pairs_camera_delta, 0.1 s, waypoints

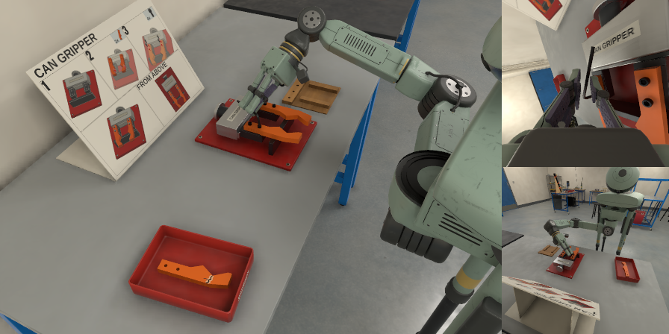R 2 -149 1008, -59 80 7, 48 29 83, 16. Base. Camera 712, -2 -70 -71

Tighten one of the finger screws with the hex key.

position x=-4 y=+4 z=+1 rotation rx=+16.0 ry=+16.0 rz=-19.4 | base forward=+0 left=+0 turn_left=+0.0
